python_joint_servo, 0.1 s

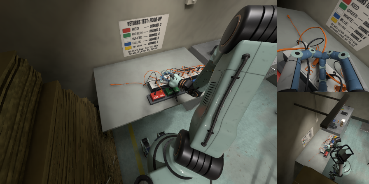R joints 42 30 136 109 75 -80, 434 -123 978, 85 42 -30, 44 -90 0, 0, tips 0 -11 133, 1 1 133, -8 4 132. Torso joints 268. Base. Camera 39 189 1503, 51 -17 -85, -31 -95 0
arm.servo_j([0.735, 0.530, 2.371, 1.911, 1.308, -1.401])
arm.gripper.move(0.000)
arm.move_thumb(0.000, -0.011, 0.133)
arm.move_index(0.001, 0.001, 0.133)
arm.move_middle(-0.008, 0.004, 0.132)
torso.move(0.268)
base.move(0.000, 0.000, 0.000)

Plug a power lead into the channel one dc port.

arm.servo_j([0.730, 0.552, 2.359, 1.920, 1.311, -1.413])
arm.move_thumb(0.000, 0.001, 0.125)
arm.move_index(-0.013, -0.008, 0.119)
arm.move_middle(0.006, -0.004, 0.121)
